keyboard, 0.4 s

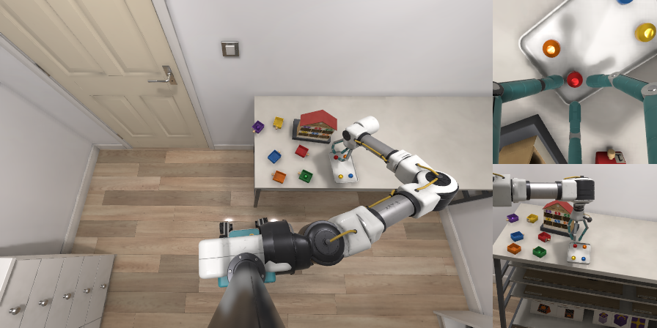R 507 1096 479, 0 100 0, -87 0 -49, 32, tips 0 -23 200, 19 12 200, -19 11 199. Base. Camera 1150, -1 93 36, 100 1 0

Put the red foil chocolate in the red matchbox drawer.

> f12 s1 x1
